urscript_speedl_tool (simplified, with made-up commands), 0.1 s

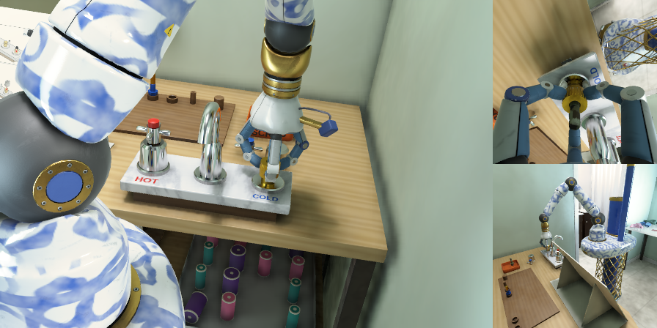R 84 449 720, 0 100 0, -88 0 -47, 28, tips 0 -22 132, 19 11 132, -19 10 132. Base. Camera 1372, 5 52 85, 100 -10 0

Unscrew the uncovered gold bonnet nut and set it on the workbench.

speedl(in_tool([0.000, 0.000, 0.000, 0.01, 0.00, -1.84]), a=5)
rq_move(230)
set_thumb([0.000, -0.030, 0.010])
set_index([0.049, 0.030, 0.030])
set_middle([-0.051, 0.030, 0.030])
set_base([0.000, 0.000, 0.00])
